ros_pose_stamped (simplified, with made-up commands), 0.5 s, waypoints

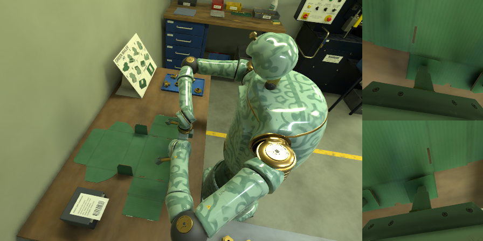R 372 12 829, 0 -1 -100, 1 -100 1, 0. L 370 183 820, 0 -1 -100, 1 -100 1, 0. Base. Camera 345 560 1609, 6 -67 -74, -98 -16 7
right_pose: {position: {x: 0.3721, y: 0.0120, z: 0.8290}, orientation: {x: 1.000, y: 0.004, z: 0.000, w: 0.004}}
right_gripper: {position: 0.0000}
left_pose: {position: {x: 0.3704, y: 0.1834, z: 0.8204}, orientation: {x: 1.000, y: 0.003, z: 0.000, w: 0.003}}
left_gripper: {position: 0.0000}
base: {forward: 0.0000, left: 0.0000, turn_left: 0.000}

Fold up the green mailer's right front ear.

right_pose: {position: {x: 0.3722, y: 0.0125, z: 0.8222}, orientation: {x: 1.000, y: 0.005, z: 0.000, w: 0.001}}
left_pose: {position: {x: 0.3703, y: 0.1829, z: 0.8214}, orientation: {x: 1.000, y: 0.003, z: -0.003, w: 0.004}}
